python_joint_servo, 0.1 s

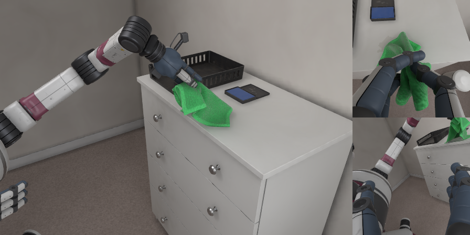R joints 170 74 70 141 4 -25 34, 454 -53 309, 0 100 -7, 96 -2 -27, 126, tips 0 -75 145, 23 74 147, 0 74 147, -23 74 147. L joints 160 47 92 80 66 100 -31, 786 421 348, 57 41 -71, 58 -81 0, 7, tips 0 6 143, 23 12 140, 0 -19 146, -23 -6 147. Torso joints 14. Camera 945 -408 726, -21 83 -51, 97 24 -2
right.servo_j([2.961, 1.291, 1.215, 2.467, 0.076, -0.443, 0.601])
right.gripper.move(0.126)
right.move_thumb(0.000, -0.075, 0.145)
right.move_index(0.023, 0.074, 0.147)
right.move_middle(0.000, 0.074, 0.147)
right.move_ring(-0.023, 0.074, 0.147)
left.servo_j([2.789, 0.824, 1.605, 1.398, 1.151, 1.739, -0.546])
left.gripper.move(0.007)
left.move_thumb(0.000, 0.006, 0.143)
left.move_index(0.023, 0.012, 0.140)
left.move_middle(0.000, -0.019, 0.146)
left.move_ring(-0.023, -0.006, 0.147)
torso.move(0.014)

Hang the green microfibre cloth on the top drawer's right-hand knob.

left.servo_j([2.791, 0.725, 1.594, 1.419, 1.141, 1.761, -0.435])
left.gripper.move(0.000)
left.move_thumb(0.000, -0.012, 0.132)
left.move_index(0.023, 0.013, 0.140)
left.move_middle(0.000, -0.008, 0.143)
left.move_ring(-0.023, 0.008, 0.140)
